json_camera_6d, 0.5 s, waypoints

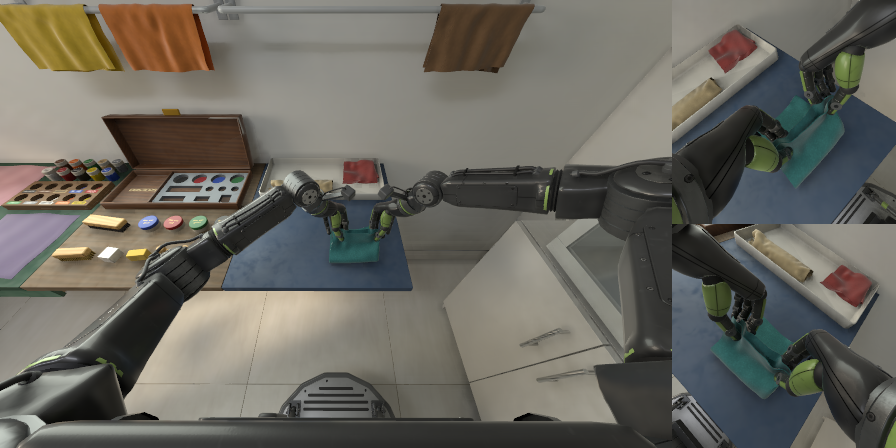R 117 34 662, -24 85 46, -32 -52 79, 0, tips 16 39 124, 21 54 125, 4 54 125, -12 48 122, -27 50 109. L 18 37 664, 23 86 45, -35 51 -79, 0, tips 16 -41 123, 22 -55 125, 4 -53 124, -12 -49 121, -27 -52 110. Base. Head 0 49. Camera 1391, 0 -66 -75
{"right": {"position": [0.117, 0.034, 0.662], "rotation": [-0.916, -0.041, -0.400, -0.323, -0.518, 0.792], "gripper": 0.000, "thumb": [0.016, 0.039, 0.124], "index": [0.021, 0.054, 0.125], "middle": [0.004, 0.054, 0.125], "ring": [-0.012, 0.048, 0.122], "little": [-0.027, 0.050, 0.109]}, "left": {"position": [0.018, 0.037, 0.664], "rotation": [0.908, -0.022, -0.417, -0.350, 0.506, -0.788], "gripper": 0.000, "thumb": [0.016, -0.041, 0.123], "index": [0.022, -0.055, 0.125], "middle": [0.004, -0.053, 0.124], "ring": [-0.012, -0.049, 0.121], "little": [-0.027, -0.052, 0.110]}, "base": [0.000, 0.000, 0.000], "head": [0.002, 0.850]}

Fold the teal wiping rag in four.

{"right": {"position": [0.117, 0.022, 0.695], "rotation": [-0.915, -0.100, -0.391, -0.323, -0.399, 0.858], "gripper": 0.000, "thumb": [0.016, 0.044, 0.123], "index": [0.021, 0.051, 0.124], "middle": [0.004, 0.052, 0.125], "ring": [-0.012, 0.048, 0.122], "little": [-0.027, 0.050, 0.109]}, "left": {"position": [0.018, 0.023, 0.699], "rotation": [0.909, -0.074, -0.411, -0.350, 0.399, -0.847], "gripper": 0.000, "thumb": [0.016, -0.050, 0.120], "index": [0.021, -0.047, 0.122], "middle": [0.004, -0.051, 0.123], "ring": [-0.012, -0.049, 0.121], "little": [-0.027, -0.051, 0.109]}, "base": [0.000, 0.000, 0.000], "head": [0.002, 0.850]}
